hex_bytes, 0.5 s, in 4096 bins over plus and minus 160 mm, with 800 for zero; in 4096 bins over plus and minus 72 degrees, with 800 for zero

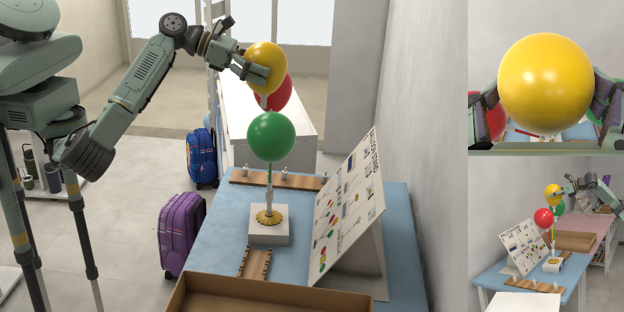R 74 398 1150, 92 33 -19, -20 0 -98, 104. Base. Camera 877, -1 48 87, 100 2 0

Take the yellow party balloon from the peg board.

8488258A18018067FE26D800800800
